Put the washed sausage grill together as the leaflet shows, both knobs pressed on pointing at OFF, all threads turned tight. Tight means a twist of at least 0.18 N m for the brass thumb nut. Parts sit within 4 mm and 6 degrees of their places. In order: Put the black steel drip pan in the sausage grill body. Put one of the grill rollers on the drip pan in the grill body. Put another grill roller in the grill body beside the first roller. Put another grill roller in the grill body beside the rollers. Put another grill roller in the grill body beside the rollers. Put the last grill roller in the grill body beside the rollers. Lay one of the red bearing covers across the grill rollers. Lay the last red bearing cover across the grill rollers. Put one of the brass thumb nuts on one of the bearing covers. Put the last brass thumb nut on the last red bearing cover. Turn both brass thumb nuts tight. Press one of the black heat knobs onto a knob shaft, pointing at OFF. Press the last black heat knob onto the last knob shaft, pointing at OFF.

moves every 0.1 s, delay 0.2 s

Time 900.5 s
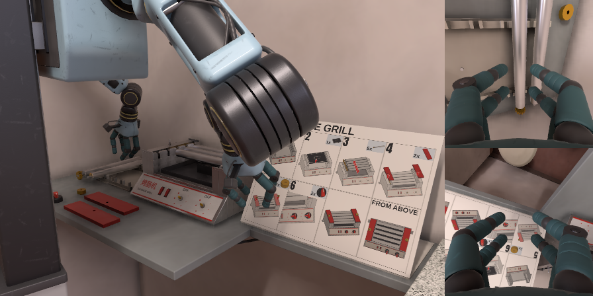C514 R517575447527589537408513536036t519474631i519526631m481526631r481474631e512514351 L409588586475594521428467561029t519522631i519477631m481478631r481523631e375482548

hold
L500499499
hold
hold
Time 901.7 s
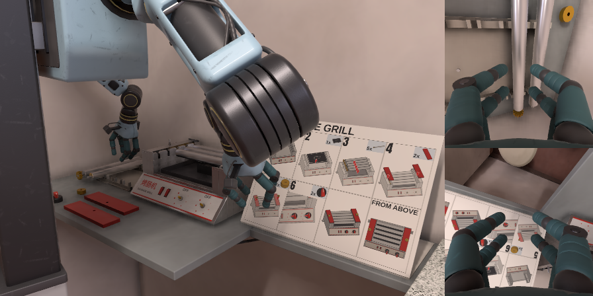C514 R517575447527589537408513536036t519474631i519526631m481526631r481474631e512515351 L409588586474594522427466560029t519522631i519477631m481478631r481523631e375483548

L493528507
L493528506
L493524505e510514501
L494519504
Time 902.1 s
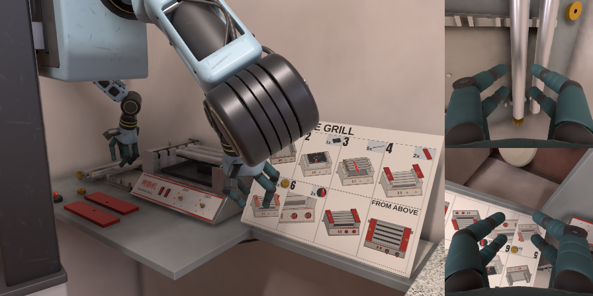C514 R517575447527589537408513536036t519474631i519526631m481526631r481474631e512514351 L407595588474594522427466560029t519522631i519477631m481478631r481523631e377487548

L496511502
hold
L499501499
Lt500495500i500505500m500504500r500496500
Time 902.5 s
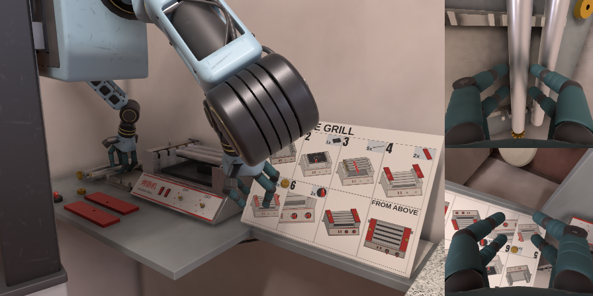C514 R517575447527589537408513536036t519474631i519526631m481526631r481474631e512514351 L406601590474594522427466560029t519522631i519477631m481478631r481523631e380491549

hold
Lt500495500m500504500r500496500
Lt500501500i500499500m500499500r500496500
Lt500495498i500507498m500506498r500494498
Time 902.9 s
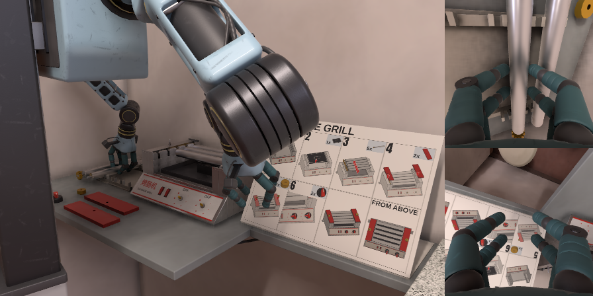C514 R517575447527589537408513536036t519474631i519526631m481526631r481474631e512514351 L406602590474594522427466560023t519519631i519480631m481480631r481520631e380491549

Lt500485494i500522491m500521492r500480492
Lt500476489i500535482m500534482r500468483
Lt500475487i500538477m500537478r500464479
Li500537478
Lt500476488m500536479
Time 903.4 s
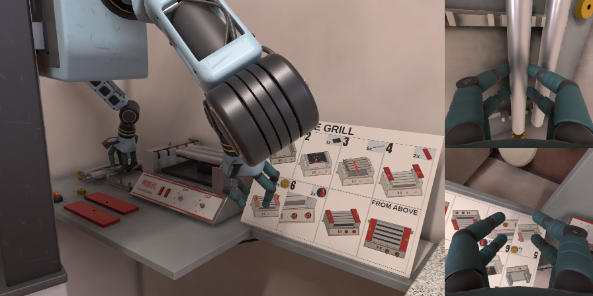C514 R517575447527589537408513536036t519474631i519526631m481526631r481474631e512514351 L406602590474594522427466560019t519517630i519482631m481482630r481517630e380491549

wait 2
L500485499
L500472498500499500500
L502463497501497498500
L504460495502493496500
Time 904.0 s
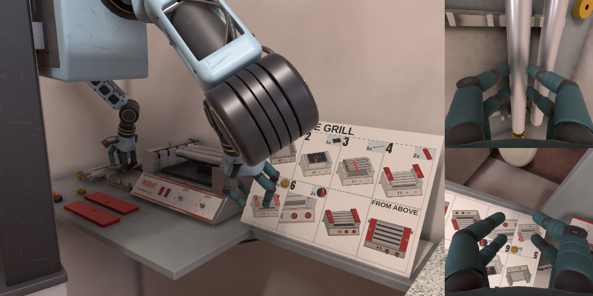C514 R517575447527589537408513536036t519474631i519526631m481526631r481474631e512514351 L405600590474594522427466560019t519517630i519482631m481482630r481517630e379491549

L513456488502487494500
L523451480502481492500
L533448471502477491500
L540447464502474490500
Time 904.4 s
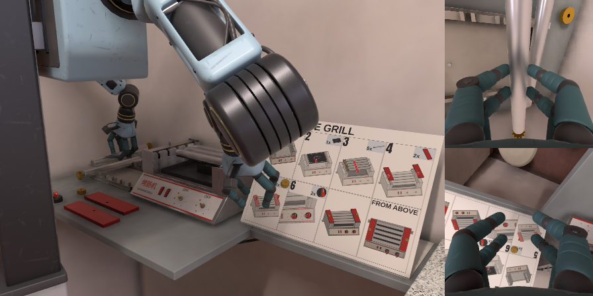C514 R517575447527589537408513536036t519474631i519526631m481526631r481474631e512514351 L408586588476595522421468552019t519517630i519482631m481482630r481517630e374482548

L545449460502472489500
L548451458502471489500
L550455456502470488500
L552459455503469486500
